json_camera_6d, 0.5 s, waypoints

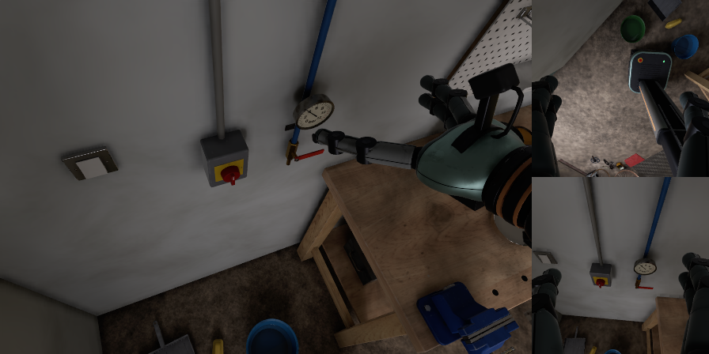R 131 -71 380, -42 -48 77, 89 -40 24, 126, tips 0 -75 146, 12 74 147, -12 74 147. L -170 727 217, -8 50 86, 40 -78 49, 126, tips 0 75 145, 12 -74 147, -12 -74 147. Camera 1865, 9 -50 -86
{"right": {"position": [0.131, -0.071, 0.380], "rotation": [-0.188, -0.781, -0.596, 0.887, -0.396, 0.239], "gripper": 0.126, "thumb": [0.000, -0.075, 0.146], "index": [0.012, 0.074, 0.147], "middle": [-0.012, 0.074, 0.147]}, "left": {"position": [-0.170, 0.727, 0.217], "rotation": [-0.914, -0.383, 0.131, 0.396, -0.778, 0.487], "gripper": 0.126, "thumb": [0.000, 0.075, 0.145], "index": [0.012, -0.074, 0.147], "middle": [-0.012, -0.074, 0.147]}}

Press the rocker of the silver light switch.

{"right": {"position": [0.103, -0.081, 0.389], "rotation": [-0.173, -0.817, -0.550, 0.859, -0.399, 0.322], "gripper": 0.105, "thumb": [0.000, -0.061, 0.146], "index": [0.012, 0.060, 0.147], "middle": [-0.012, 0.060, 0.147]}, "left": {"position": [-0.169, 0.727, 0.216], "rotation": [-0.914, -0.383, 0.131, 0.396, -0.778, 0.487], "gripper": 0.126, "thumb": [0.000, 0.075, 0.145], "index": [0.012, -0.074, 0.147], "middle": [-0.012, -0.074, 0.147]}}
